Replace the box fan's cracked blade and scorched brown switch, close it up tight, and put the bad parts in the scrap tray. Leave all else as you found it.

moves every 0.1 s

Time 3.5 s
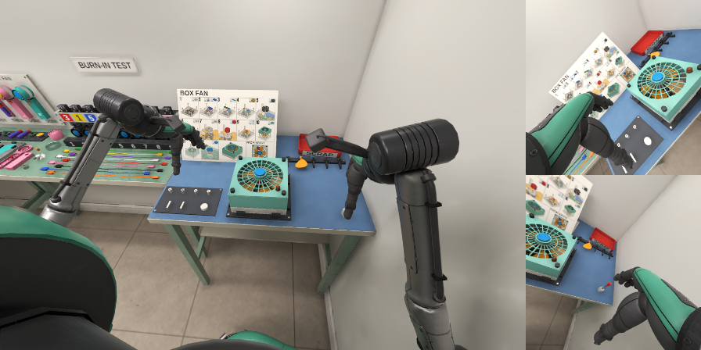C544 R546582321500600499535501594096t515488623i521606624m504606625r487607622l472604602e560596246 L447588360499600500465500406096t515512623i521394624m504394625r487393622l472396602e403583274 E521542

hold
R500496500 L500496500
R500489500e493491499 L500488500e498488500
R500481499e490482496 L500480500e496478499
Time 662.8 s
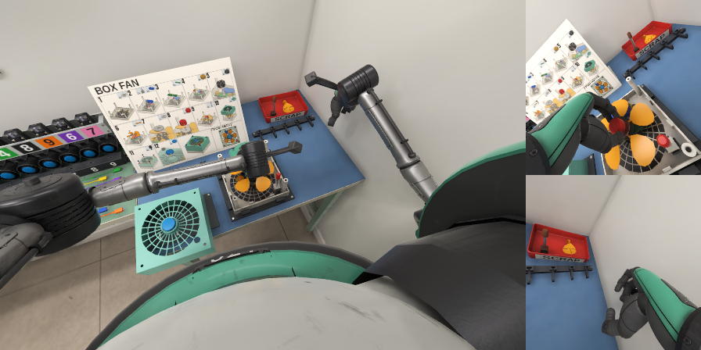C559 R556617373500600500535500594020t517522606i517572608m506543575r490540566l479539560e587587276 L490632336500600500524500403023t516471624i524433625m506433625r490459562l479460556e423569276 E485559

L499500499500559500500t501474490i498513496m500513495l500500498
L499500499500560500500r500500497l500500498e463469498
L499500499500556499500l500500498
L499500499500545499500r500499497l500499498
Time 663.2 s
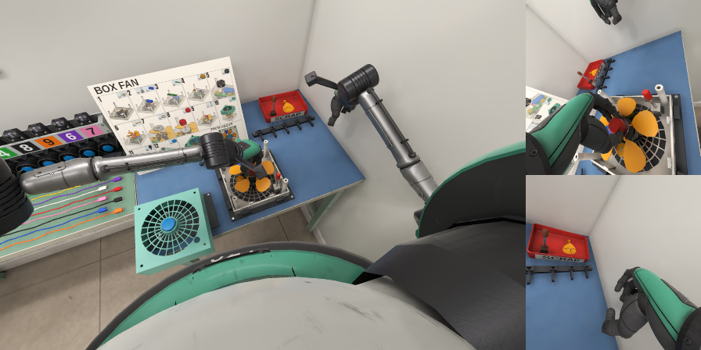C559 R556616373500600500535500594020t517522606i517572608m506543575r490540566l479539560e587587276 L490632336499600500444500417023t516470624i524433625m506432625r490459559l479460554e408557275 E485559

L499500500500534499500e497470511
L499501500499529499500r500499498l500499498
L499500501499528500500
L499500501500528500500r499499498
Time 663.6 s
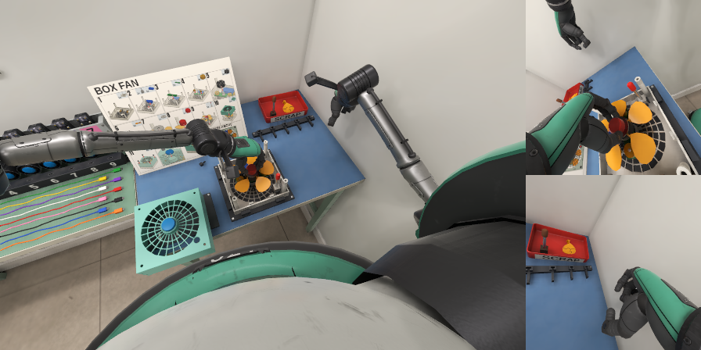C559 R556617373500600500535500594020t517522606i517572608m506543575r490540566l479539560e587587276 L490632336500600500414500449023t515470624i524433625m506432625r490458557l478459552e408545281 E485559

L499500501500528500500
L499500502500528500500t502478492i498512497m500513495e506527494
L500499502500529500500t502475491i498513496m499514495r500499499e511534493
L499499502500537500500
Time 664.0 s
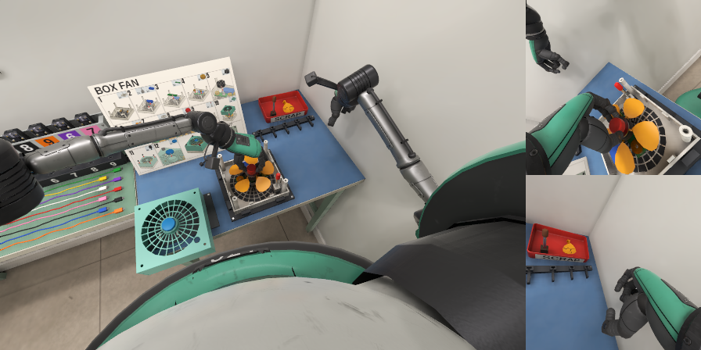C559 R556617373500600500535500594020t517522606i517572608m506543575r490540566l479539560e587587277 L490632337499600500401499490023t516470624i524432625m506432625r490457556l478459551e412554280 E485559

L499500502500549500500
L500500502501556500500
L501500501501558500500
L501499500500542500500
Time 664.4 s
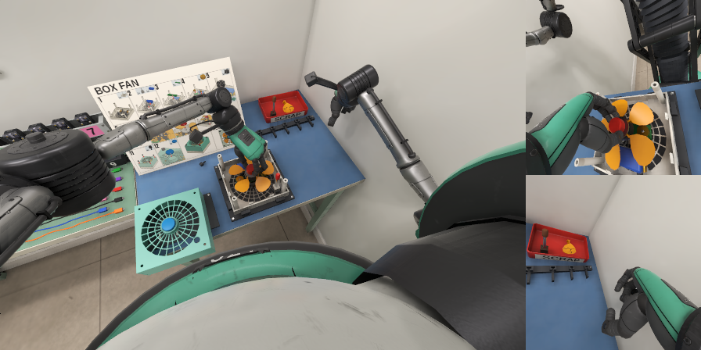C559 R556617373500600500535500594020t517522606i517572608m506543575r490540566l479539560e587587276 L490632337501600500422500563023t516470624i524432625m505432625r490457556l478459551e433557286 E485559

L501499500500519500500
L500499500500505501500t500476491m501513495
Lt499483495i498509498m501509497l500499499
hold
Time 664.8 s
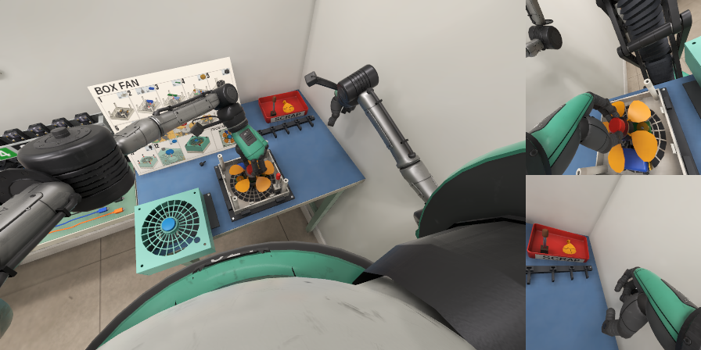C559 R556617373500600500535500594020t516522606i517572608m506543575r490540566l479539560e587587276 L490632337500600500428500570024t515471624i524432625m506432625r490457556l478458551e440557288 E485559

Lt500485495i499508498m500509497
Lt500493498i500504499m500504499
L499500500t501500500i501500500m500500499l500501501
L499500500500499500500t500501500i500499500m500499500
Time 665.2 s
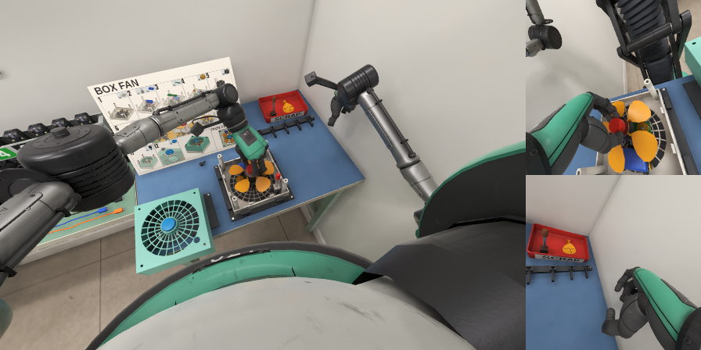C559 R556617373500600500535500594020t516522606i517572608m506543575r490540566l479539560e587587276 L490632337500600500428500570026t516472624i525431625m506431625r490457555l478458551e440557288 E485559

L499500500500498500500t500501500i500498500m500499500
L499500500500482500500t500502500i499498500m500498500
L499500500500460500500t500503500i499496500m500496500e448504487
L499500499500447500500t500506500i499496500r500502503l501502502
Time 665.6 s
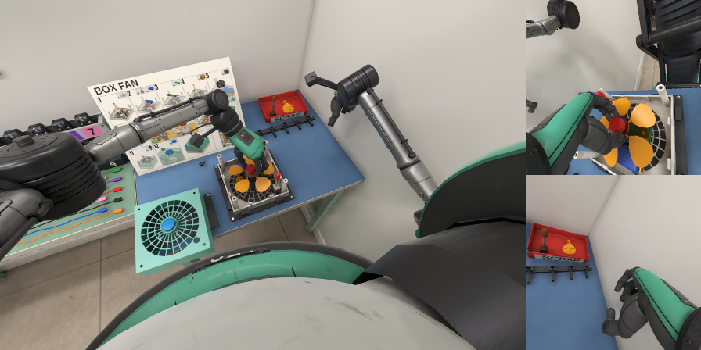C559 R556617373500600499535501594020t517522606i517572608m506543575r490540566l479539560e587587276 L489632337499600500407499537032t515475624i524427626m506427625r490457556l478459551e429558285 E485559

L499499498500445499500m500499500r500502506l501501503
L500499497500449499500t500503500i500499500r500501504l501501506e456493482
L501499498500457499500i500502500r500500502l501501504
L502499499500463499500r500502504l500500503
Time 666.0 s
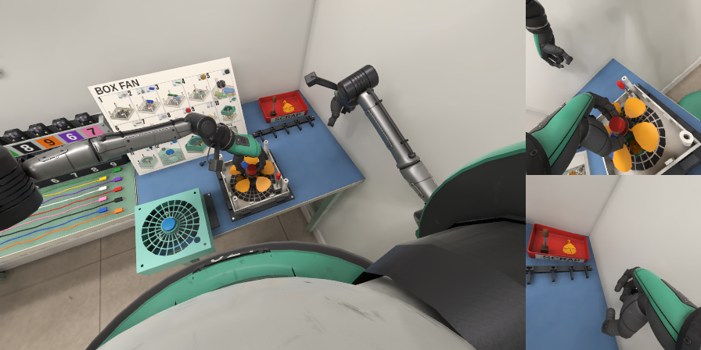C559 R556617373500600500535500594020t517522606i517572608m506543575r490540566l479539560e587587277 L489632337499600500405499469037t515479624i523427626m506427625r490459561l478461557e411555278 E485559

L502500498500465499500l500500502e486501490
L501499498500464499500e490515486
L501499499500463499500r500500502l501500501
L501499500500461500500l501500501
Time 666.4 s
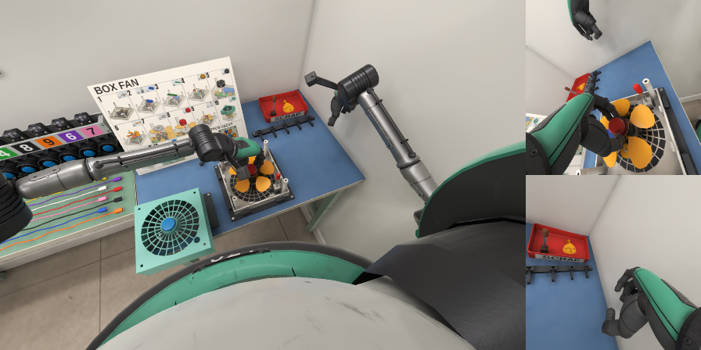C559 R556617373500600500535500594020t517522606i517572608m506543575r490540566l479539560e587587276 L490632336500600500434500425036t515479624i523428626m506427625r490461565l479460559e407559273 E485559

L501499500500454500500r500499501
L501500501500445500500r500499501
L501500501500440500500e536531498
L501499501500439501500
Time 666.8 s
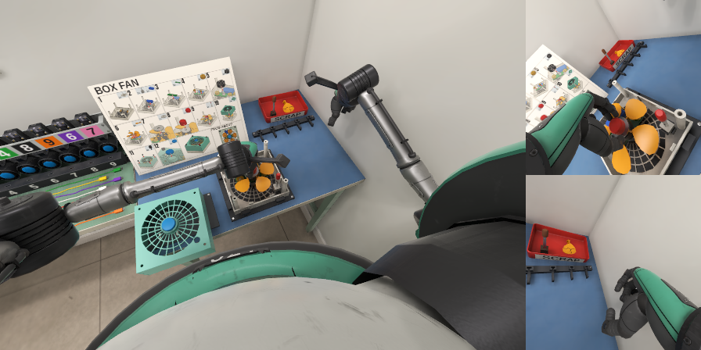C559 R556617373500600500535500594020t517522606i517572608m506543575r490540566l479539560e587587277 L490632336501600500507500400036t515479624i523428626m506427625r490460566l479460559e415572269 E485559

L501499502499440501500
L501501501499440501500e559517507
L501501500499440501500e560507510
L501501499498442501500e554492516
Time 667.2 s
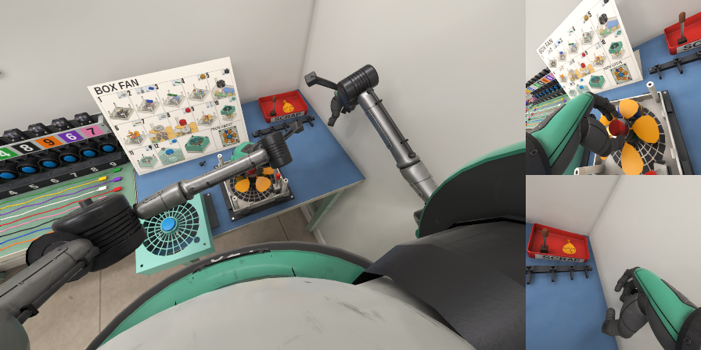C559 R556617373500600500535500594020t517522606i517572608m506543575r490540566l479539560e587587276 L491632336501600501581499442036t515479624i523428626m506427625r490460566l479460559e438579272 E485559

L500500498498462501500e534487515
L500499498499485501500
hold
hold
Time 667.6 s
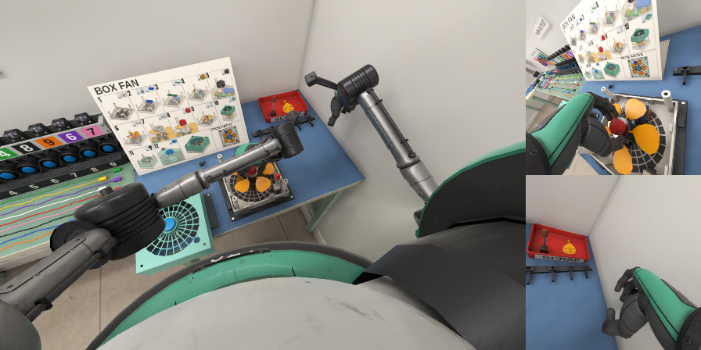C559 R556617373500600500535500594020t517522606i517572608m506543575r490540566l479539560e587587276 L491632336501600500593500462036t515479624i523428626m506427625r490460566l479460559e446576276 E485559

Lt500498500i500503500m500503500
Lt500496500i500505500m500505500e499495504
L500500501500501501500t500496500i500506500m500505500
Lt500496500i500503500m500505500
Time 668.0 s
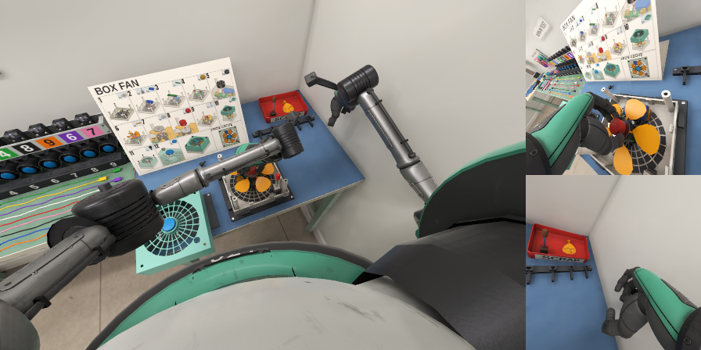C559 R556617373500600500535500594020t517522606i517572608m506543575r490540566l479539560e587587276 L490632336500600500592501462028t515475624i523433626m506432626r490460566l479460559e446575277 E485559

L500500499500501500500t500496501i500499500m500506500
L500499499500505499500t500496499i500504499m500502499
L500500499500524500500t501486496i499509498m500507497r500500498l500500498
L500500499500545500500t502476491i498514496m500512494r500500497
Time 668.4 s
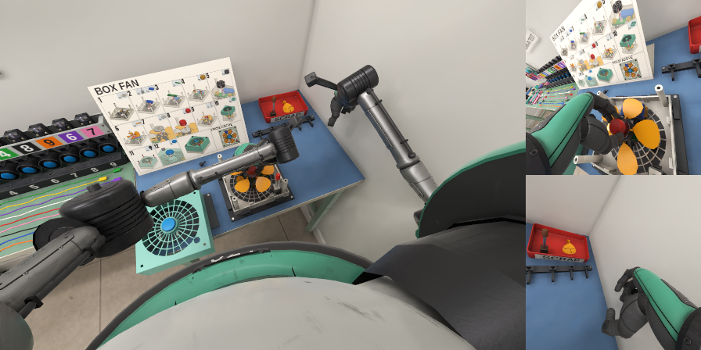C559 R556617373500600499535501594020t517522606i517572608m506543575r490540566l479539560e587587276 L490632336500600500580500441025t516473624i524434625m506433625r490460565l479460558e442575276 E485559

L500500499500556500500t502474491i498514496m500514494r500500497l501500497e445488498
L499500499501559500500t501478493i499513496m500512495r500500497
L499500499501560500500t501476491i499514495m499513494r500500497l501500498e446478495
L499500499500560500500t501475491i498514496m499513495r500500497l500500498
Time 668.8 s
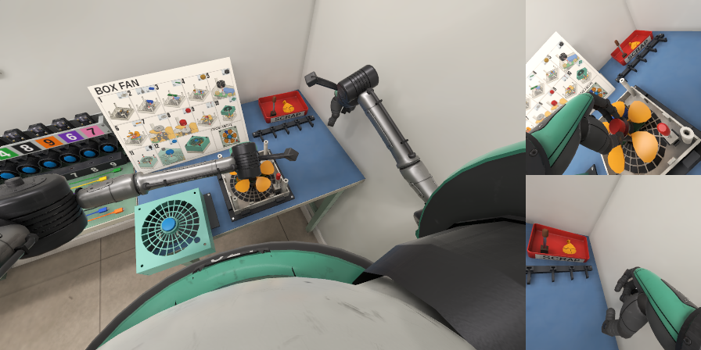C559 R556617373500600500535500594020t517522606i517572608m506543575r490540566l479539560e587587276 L490632336499600500506500400023t516472624i524434625m506433625r490460561l479460555e419568275 E485559

L498500499500559500500r500500497l500500498e461470497
L498500498500557500500l500500498
L498500499500547499500r500499497l500499498
L498501500499536499500
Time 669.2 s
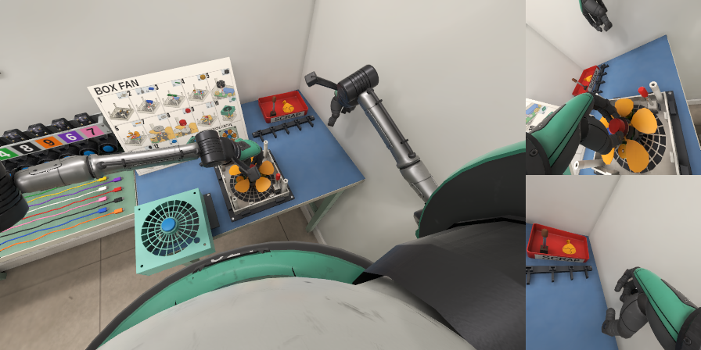C559 R556617373500600500535500594020t517522606i517572608m506543575r490540566l479539560e587587276 L490632336500600500436500423023t516471624i524433626m505433625r490460558l479460553e407555275 E485559

L498501500499531500500
L498501500500530500500t500477492i498515495m500514494r499499499l500499499
L497501501500528500500
L498500501500528500500
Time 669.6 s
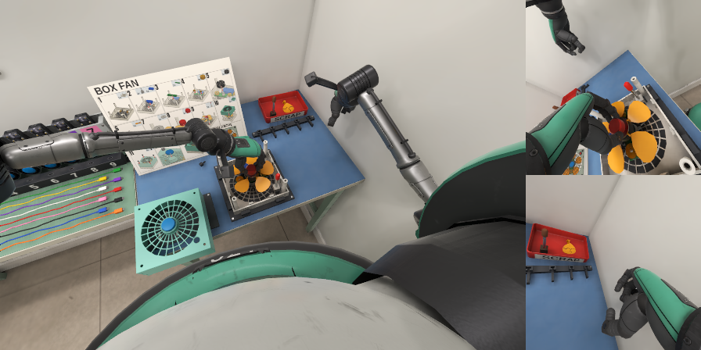C559 R556617373500600500535500594020t517522606i517572608m506543575r490540566l479539560e587587276 L490632336500600501410500457023t516472624i524434625m505433625r490459557l478458552e408547280 E485559

L498500502499528500500r500498499l500500499
L499499502499529500500e512527496
L498499502500538500500e523532499
L498500502500549500500
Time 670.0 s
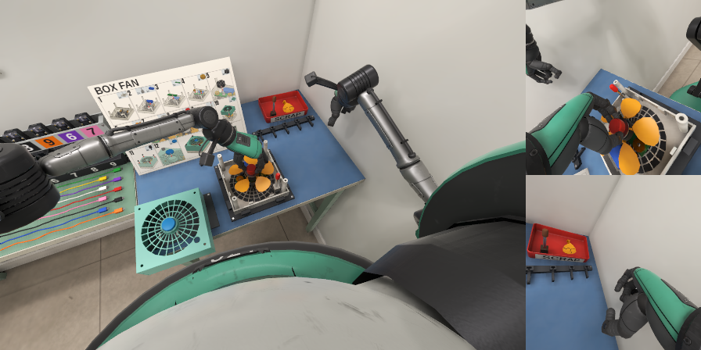C559 R556617373500600500535500594020t517522606i517572608m506543575r490540566l479539560e587587277 L490632336500600501400500508024t516472624i524434625m505433625r490457556l478459551e415557280 E485559

L499500502500556500500
L499500502500558500500
L500499502499542500500
L500499501499518501500
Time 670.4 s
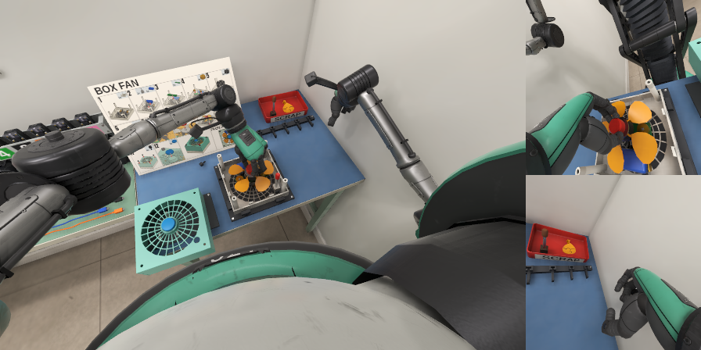C559 R556617373500600500535500594020t517522606i517572608m506543575r490540566l479539560e586587276 L489632337501600500428500569024t516472624i524434625m506433625r490457556l478459551e438558287 E485559

L500499500500504501500
hold
Lt500481494i498511497m500511496
Lt500492498i499505499m500505498
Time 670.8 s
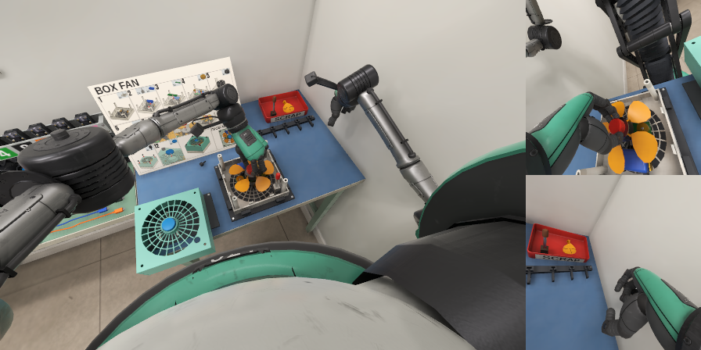C559 R556617373500600500535500594020t517522606i517572608m506543575r490540566l479539560e587587276 L490632337500600500428500570024t516472624i523434625m506433625r490457556l478459551e440557287 E485559

L500500501t500501500i501500500m499500500
L499500501500499500500i500499500m500499500
L499500501500498500500t500501500i500499500m500499500
L499500500500482500500t500502500i499498500m500498500
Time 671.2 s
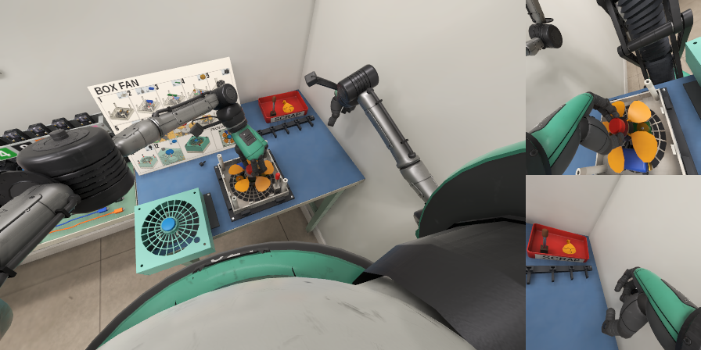C559 R556617373500600500535500594020t517522606i517572608m506543575r490540566l479539560e587587277 L490632337500600500426500567028t516474624i524431626m505430626r490457556l478459551e439557287 E485559

L500500500500460500500t500504500i500497500m500497500e448504487
L499499499500447500500i500496500
L499499498500444499500
L500499497500449498500i500500499e456495481
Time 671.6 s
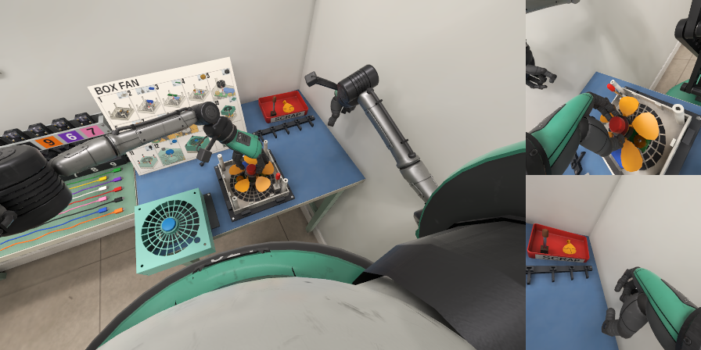C559 R557617373500600500535500594020t517522606i517572608m506543575r490540566l479539560e587587276 L489632337499600500400499498035t516477624i524427626m505428626r490457556l478459551e418559280 E485559

L502499497500456499500t500501500r500501502l500501501
L502499498500462499500i500501500r500500503l500500502
L502500498499464499500r500500503l500500503e486505488
L501500499499463499500m501500499r500500504l501501502e492519484
